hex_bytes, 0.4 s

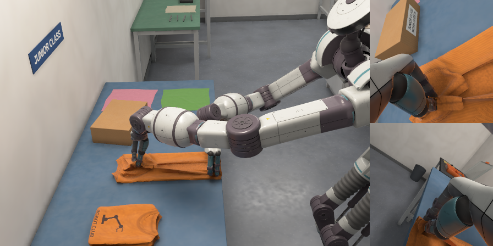R 83 1056 1379, -1 96 -27, -5 -27 -96, 0, tips 21 46 154, 32 63 155, 5 59 154. L -242 1035 1441, -16 95 -27, 28 -22 -93, 0, tips 19 -45 154, 27 -64 155, 6 -61 155. Base. Camera 1892, -2 51 86, 100 4 0

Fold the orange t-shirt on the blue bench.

8007F080D7FC7F97FEFFF8008008008008008008008008008137CD8287D57DC7FFFFF800800800800800800800800800800800800
